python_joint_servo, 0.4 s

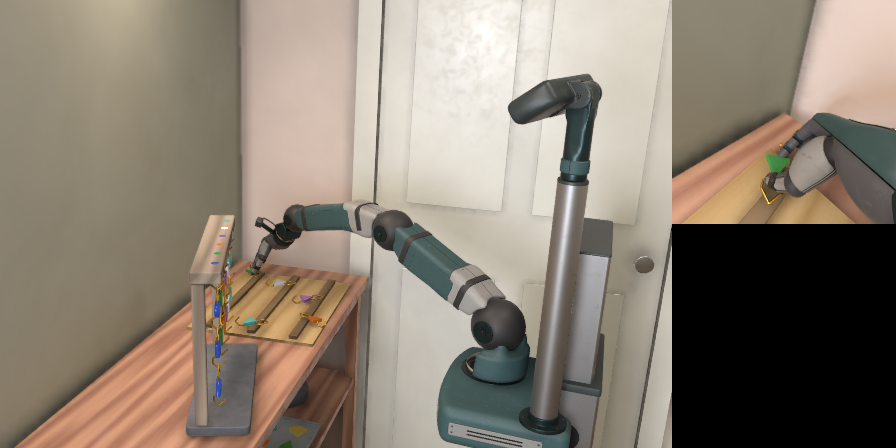R joints 27 61 44 33 48, 802 -337 29, 41 29 -86, 44 -89 -9, 15, tips 16 25 125, 15 66 126, 6 43 70. Torso joints 468. Base. Camera -97 1491 798, 32 -90 -30, -94 -34 3
arm.servo_j([0.470, 1.059, 0.769, 0.580, 0.839])
arm.gripper.move(0.015)
arm.move_thumb(0.016, 0.025, 0.125)
arm.move_index(0.015, 0.066, 0.126)
arm.move_middle(0.006, 0.043, 0.070)
torso.move(0.468)
base.move(0.000, 0.000, 0.000)

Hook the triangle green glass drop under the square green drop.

arm.servo_j([0.456, 0.956, 0.878, 0.554, 0.731])
arm.gripper.move(0.000)
arm.move_thumb(0.016, 0.029, 0.124)
arm.move_index(0.016, 0.062, 0.125)
arm.move_middle(0.006, 0.043, 0.069)
